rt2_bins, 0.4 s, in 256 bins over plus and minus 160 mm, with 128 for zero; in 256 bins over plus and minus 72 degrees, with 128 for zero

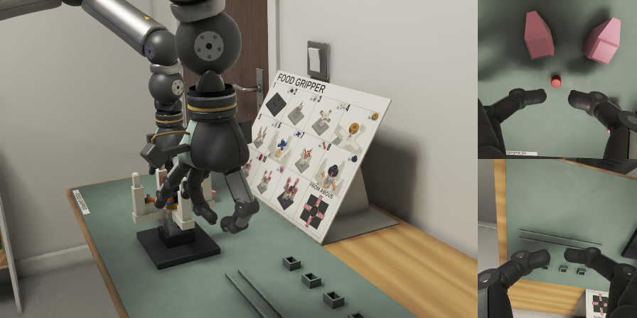R 401 -290 182, 1 0 -100, -28 96 0, 14, tips 0 -17 129, 23 102 129, 0 15 131, -23 102 129. L 499 209 44, 0 0 -100, 0 -100 0, 23, tips 0 21 129, 23 -102 130, 0 -20 130, -23 -102 129. Base. Camera 172 -856 479, 40 86 -32, 90 -43 -4

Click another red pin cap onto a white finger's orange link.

0 128 128 128 128 128 128 226 128 128 128 128 128 128 128 128 128 128 128 128 128 130 119 129 128 128 209 128 128 128 128 128 128 128 128 128 128 128 128 128 128 128
